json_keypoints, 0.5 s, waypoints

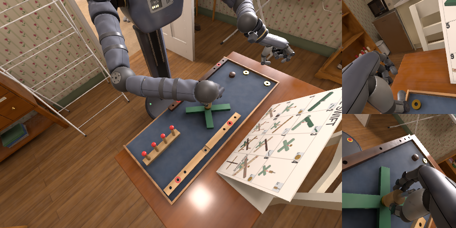R 523 -61 86, 0 1 -100, -52 86 1, 25, tips 15 27 124, 24 66 125, 6 67 125, -10 43 56, -22 42 51. L 589 259 142, 36 3 -93, -71 -64 -29, 22, tips 16 -21 107, 17 -72 108, 6 -43 74, -10 -40 66, -21 -39 59. Base. Camera 811 -358 659, -50 19 -85, 55 82 -14
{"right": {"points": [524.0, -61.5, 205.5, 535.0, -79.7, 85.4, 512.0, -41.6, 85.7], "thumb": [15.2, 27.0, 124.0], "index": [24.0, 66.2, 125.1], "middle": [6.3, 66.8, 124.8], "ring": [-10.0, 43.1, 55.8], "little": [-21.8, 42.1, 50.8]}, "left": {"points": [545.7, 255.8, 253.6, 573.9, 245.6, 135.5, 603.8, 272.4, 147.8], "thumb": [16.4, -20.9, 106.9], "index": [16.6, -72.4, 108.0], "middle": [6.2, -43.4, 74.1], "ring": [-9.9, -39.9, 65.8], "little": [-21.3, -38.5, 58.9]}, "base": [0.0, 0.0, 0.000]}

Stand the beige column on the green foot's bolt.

{"right": {"points": [524.6, -60.5, 200.7, 531.5, -72.8, 80.6, 516.1, -46.9, 80.8], "thumb": [16.3, 42.4, 119.7], "index": [22.8, 58.3, 123.0], "middle": [6.1, 59.7, 122.6], "ring": [-10.1, 43.3, 55.6], "little": [-21.1, 41.2, 51.4]}, "left": {"points": [546.0, 256.5, 253.1, 574.1, 246.3, 135.0, 604.1, 273.1, 147.3], "index": [16.6, -72.7, 108.1], "middle": [6.2, -43.5, 73.4], "little": [-20.7, -38.6, 58.2]}}
